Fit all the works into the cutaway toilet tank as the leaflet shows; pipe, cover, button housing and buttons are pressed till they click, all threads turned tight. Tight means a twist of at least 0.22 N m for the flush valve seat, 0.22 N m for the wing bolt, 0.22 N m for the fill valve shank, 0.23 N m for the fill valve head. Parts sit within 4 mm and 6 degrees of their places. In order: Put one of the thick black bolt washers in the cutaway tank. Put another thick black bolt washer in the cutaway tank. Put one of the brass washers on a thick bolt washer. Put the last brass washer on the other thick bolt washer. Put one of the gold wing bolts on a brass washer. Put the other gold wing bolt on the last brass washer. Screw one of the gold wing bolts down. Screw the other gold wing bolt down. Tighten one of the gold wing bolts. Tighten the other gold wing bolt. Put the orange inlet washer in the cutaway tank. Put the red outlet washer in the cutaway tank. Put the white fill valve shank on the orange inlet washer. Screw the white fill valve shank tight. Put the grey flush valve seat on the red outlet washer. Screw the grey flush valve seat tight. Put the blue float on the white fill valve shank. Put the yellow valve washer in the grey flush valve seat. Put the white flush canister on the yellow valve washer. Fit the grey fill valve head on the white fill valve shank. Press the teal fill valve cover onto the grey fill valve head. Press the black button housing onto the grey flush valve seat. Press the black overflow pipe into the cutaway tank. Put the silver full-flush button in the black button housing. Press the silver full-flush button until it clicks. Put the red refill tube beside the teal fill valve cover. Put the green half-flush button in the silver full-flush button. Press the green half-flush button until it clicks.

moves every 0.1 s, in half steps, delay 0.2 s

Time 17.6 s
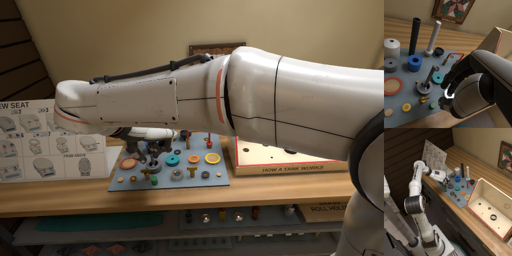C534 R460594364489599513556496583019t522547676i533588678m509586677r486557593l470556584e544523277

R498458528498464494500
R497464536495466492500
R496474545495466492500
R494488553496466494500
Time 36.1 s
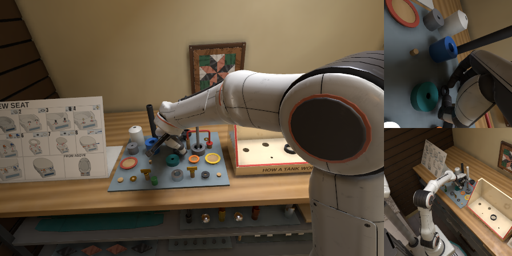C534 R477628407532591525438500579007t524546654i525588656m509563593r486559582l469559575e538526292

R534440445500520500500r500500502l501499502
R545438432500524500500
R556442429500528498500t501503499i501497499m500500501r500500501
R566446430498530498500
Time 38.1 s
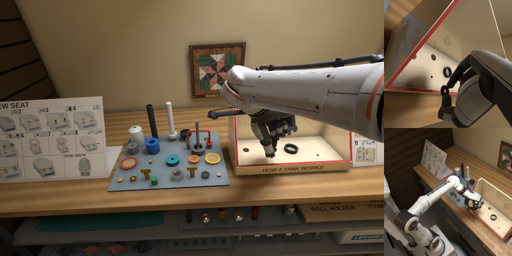C534 R566605374534591477554501584008t524547654i525588657m509564591r486560582l470558574e557523260

R607530535502532496500
R607532537502532496500
R605534535502530496500
R607536535502528496500
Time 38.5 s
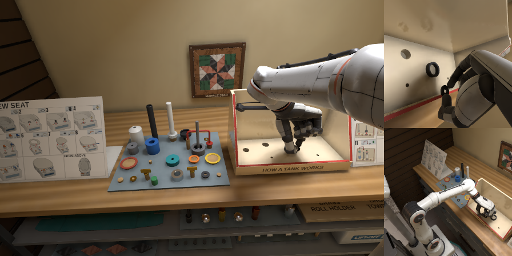C534 R588611380527591469573501568008t524547654i525588657m509564591r486560582l470558574e554522275

R595536530502522496500
R574534522502516496500
R547526514502510496500
R521514506
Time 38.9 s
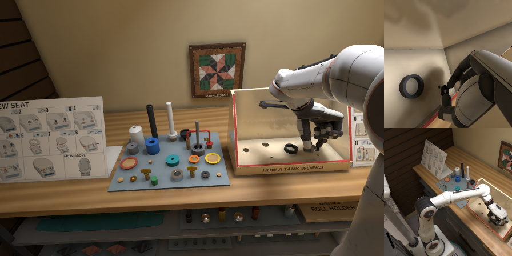C534 R608618386522591465584501554008t524547654i525588657m509564591r486560582l470558574e557524290

hold
Rt501502499i500497498m500499501
Rm500499503r499500501l500500501
R502510498i500497499m500499503r499500502l500499502
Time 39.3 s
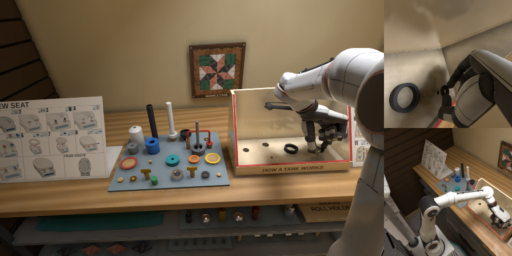C534 R611619387522591465585500553008t524546654i525588657m509563592r486560582l470558574e557525292

R502524496m500500503r500499503
R502530496m500500502l501499502
R500526496
R500516498
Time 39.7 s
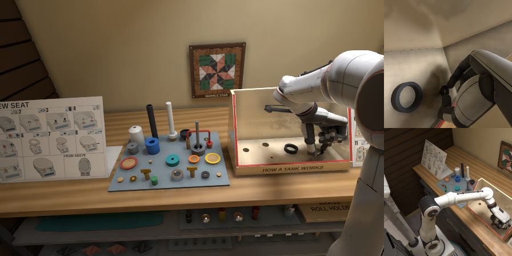C534 R611623387523591465585499553007t525546654i525587657m509563595r486559585l469557577e557525293

hold
hold
Rt500502500i500498499
Rt500501500i500499500
Rt500499500i500501500
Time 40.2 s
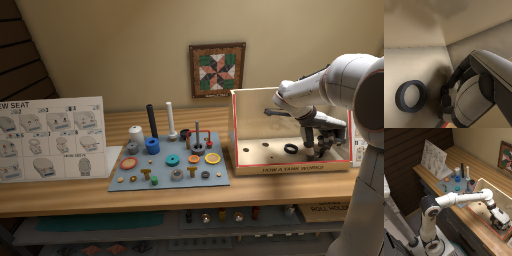C534 R611625387523591465585499553007t525546654i525587657m509562596r486559585l470557577e557525293

Rt500498500i500502500
Rt500497500i500503500
Rt500497500i499503500
Ri499503500
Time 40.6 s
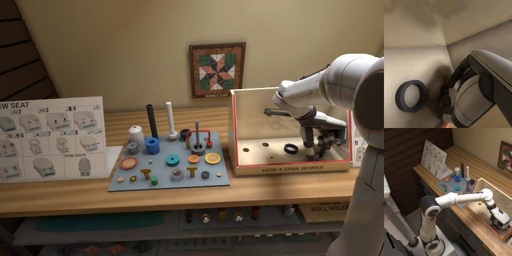C534 R611625387523591465585499553010t524544655i525589656m509563596r486559585l470557577e557525293

hold
R500500500
R496486500
R488470499500496502500m500500502r500499502l500499502
R460460497502490504500m500499506r500500503
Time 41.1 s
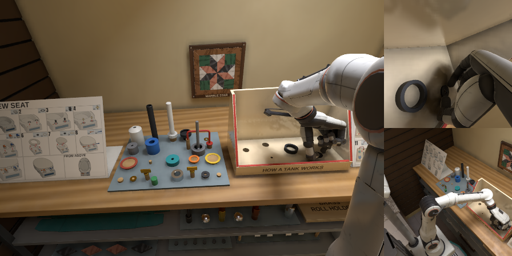C534 R611624387523591465585499553013t524542655i524592656m509563596r486559585l470557577e557525293

R431460494502484506500m500499507r500501504l500500504
R411460489503478508500m500500506r500500503l500501504
R401462486503474510500r500500503l501500502
R396462484503470512500m500500502r500500503l501500502
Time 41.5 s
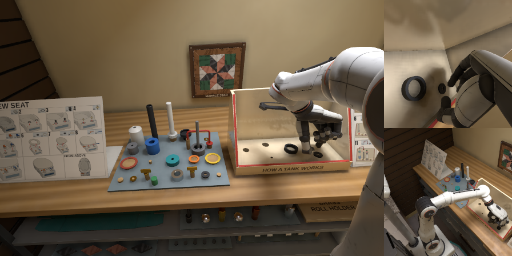C534 R600616386523592468580501561013t524542655i524592656m509561602r486559589l469556581e555523283

R398464478503468514500r500499502
R399466470503466516500r500499502l500499502
R401468464505464516500
R406472454505464516500
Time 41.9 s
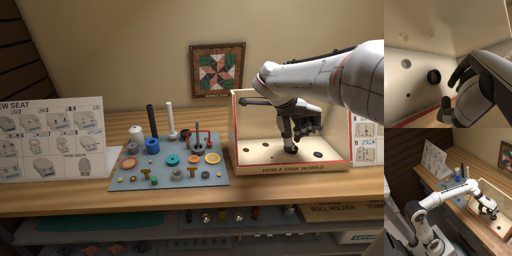C534 R578608383523594476564504577013t524542655i524592656m509561605r486558592l470556584e555522267

R412476449503466516500
R410480449503466516500
R408486457503464516500
R403492464503464516500
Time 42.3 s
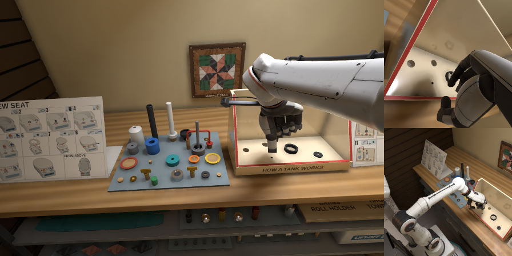C534 R558602373520597486540505591013t524542655i524592656m509561605r486557593l469555585e560525249

R397500472503464518500
R398514482503466516500
R399528492503466516500
R404548504503468516500
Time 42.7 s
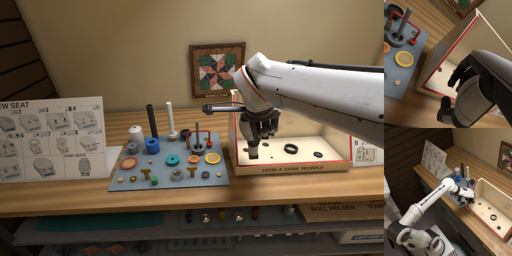C534 R536600367513599494514504599013t524542655i524592656m509561605r486557593l469555585e567528242

R411562511503468516500
R419574517503470516500
R429576520503474514500
R449570516503482512500
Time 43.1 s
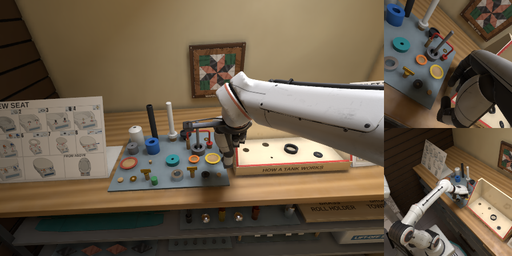C534 R515611368506600498489503599013t524542655i524592656m509561605r486557593l469555585e566526249

R465560513503488510500
R485534507505494508500
R496514502502498504500
hold
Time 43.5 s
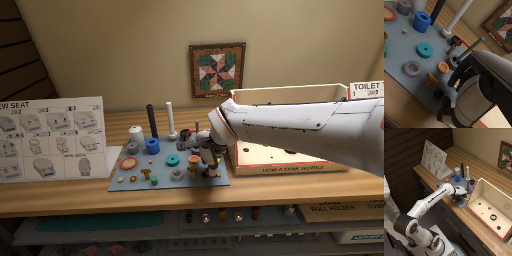C534 R505624372501600499476501597013t524542655i524592656m509561605r486557593l469555585e562524256

hold
hold
hold
hold
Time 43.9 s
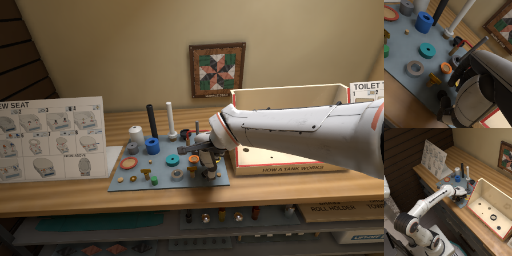C534 R505624372500600500476500597013t524542655i524592656m509561605r486557593l469555585e562524255

R498504502
hold
R500502500
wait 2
R502518500t500497500i500502500
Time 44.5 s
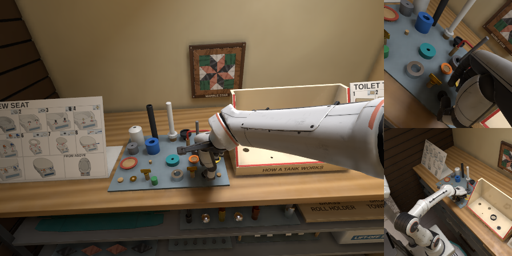C534 R504625372500600500476500597013t524542655i524592656m509561605r486557593l469555585e562524256

R502534500502500500500
R502538500i500502500
R502530498
R500522500
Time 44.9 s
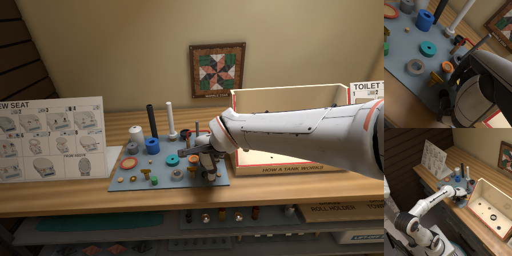C534 R505629372500600501476499597016t524540655i524594656m509561605r486557593l469555585e561524258

R500516500
hold
hold
R502496498
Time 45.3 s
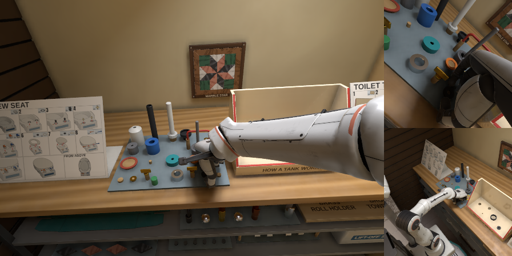C534 R505633372499600501476499597017t524539655i524594656m509561605r486557593l469555585e561523259

R502488498
R500490500
hold
hold
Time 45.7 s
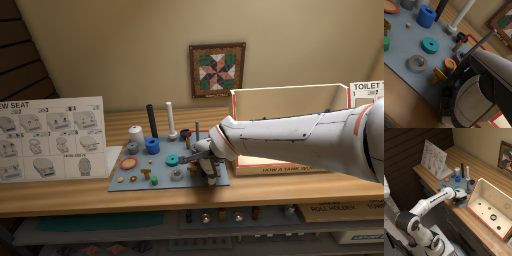C534 R505631372500600501476499597017t524539655i524595656m509561605r486557593l469555585e561524258

Rt500504500i500497500
Rt500506500i500495500
hold
Ri501495500
Ri501495500
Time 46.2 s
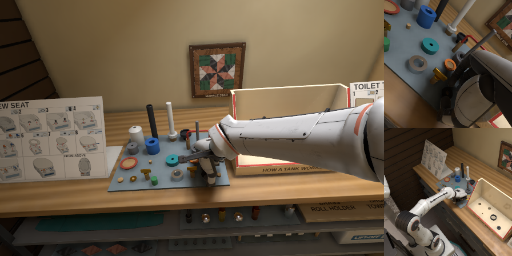C534 R505631372500600501476499597011t524544655i524591657m509561605r486557593l469555585e561523258

Rt500496500i500499500
Rt500499499i500499499m500500499r500500499l501500499
Rt500502498i500498498m500500496r500500496l501501496
Rt500505499i500496499m500500495
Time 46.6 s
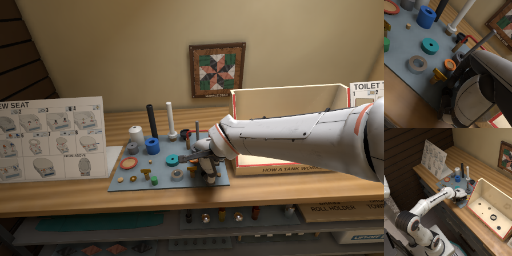C534 R505631372500600501476499597010t524543655i525588657m509561605r486557593l469555585e561523258

Rm500500495r500500496l501501496
Rm500500495r499500496l501501497
Rm500500496r499500496l500501497
Ri501496498m500500496r500501496l500501497
